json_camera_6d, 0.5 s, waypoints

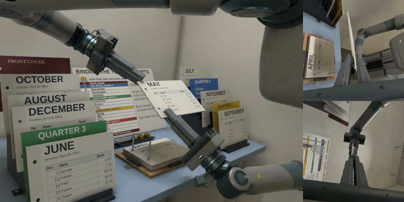R 48 39 764, -66 -70 28, 46 -67 -58, 4. L -39 -71 821, 83 55 3, 46 -67 -58, 14. Base. Camera 383, 10 -97 -21
{"right": {"position": [0.048, 0.039, 0.764], "rotation": [-0.593, 0.254, -0.764, 0.460, -0.672, -0.580], "gripper": 0.004}, "left": {"position": [-0.039, -0.071, 0.821], "rotation": [0.300, -0.498, 0.813, 0.463, -0.669, -0.581], "gripper": 0.014}, "base": [0.000, 0.000, 0.000]}

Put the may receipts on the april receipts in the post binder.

{"right": {"position": [0.037, 0.080, 0.781], "rotation": [-0.560, 0.196, -0.805, 0.274, -0.873, -0.403], "gripper": 0.000}, "left": {"position": [-0.018, -0.064, 0.812], "rotation": [0.448, -0.482, 0.753, 0.575, -0.489, -0.656], "gripper": 0.014}, "base": [0.000, 0.000, 0.000]}
